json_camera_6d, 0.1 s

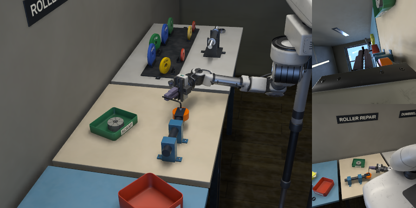R 49 -31 1715, -63 42 -65, 4 85 52, 5. Base. Camera 984, -5 -86 -52
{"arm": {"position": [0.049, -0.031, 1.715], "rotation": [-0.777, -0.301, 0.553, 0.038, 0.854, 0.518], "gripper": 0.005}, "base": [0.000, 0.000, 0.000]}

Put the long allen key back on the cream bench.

{"arm": {"position": [0.059, -0.035, 1.723], "rotation": [-0.766, -0.311, 0.563, 0.041, 0.850, 0.525], "gripper": 0.000}, "base": [0.000, 0.000, 0.000]}
